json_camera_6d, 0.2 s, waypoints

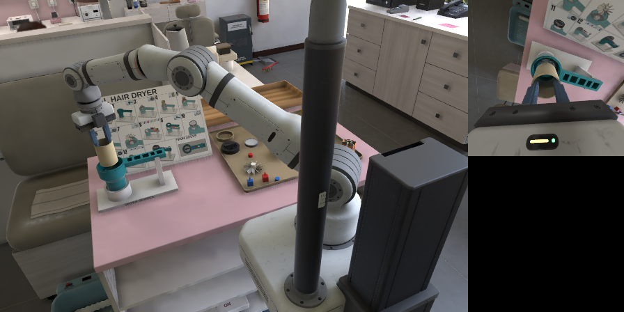R -410 -38 1096, 7 83 56, 72 -43 54, 30. Base. Camera 771, -6 -83 -56
{"arm": {"position": [-0.410, -0.038, 1.096], "rotation": [-0.690, -0.360, 0.628, 0.720, -0.430, 0.545], "gripper": 0.030}, "base": [0.000, 0.000, 0.000]}

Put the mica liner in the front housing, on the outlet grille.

{"arm": {"position": [-0.409, -0.026, 1.105], "rotation": [-0.697, -0.354, 0.623, 0.714, -0.424, 0.557], "gripper": 0.033}, "base": [0.000, 0.000, 0.000]}
